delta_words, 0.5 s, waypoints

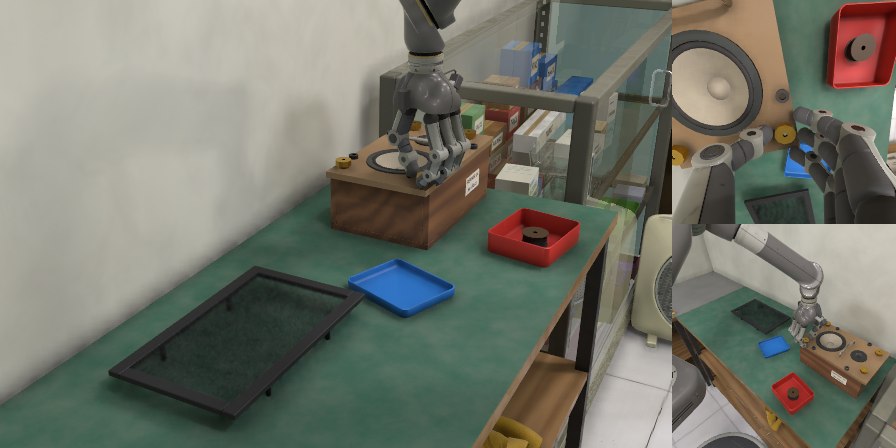R 151 536 1422, 2 100 -2, 71 -3 -70, 33, tips 0 -27 176, 30 21 177, 0 29 179, -30 19 177. Base. Camera 683, 0 41 91, 100 1 0

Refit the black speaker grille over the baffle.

R right 0 tipaway 0 open 1t500498500i500507501m500498499r500508501 B500500500
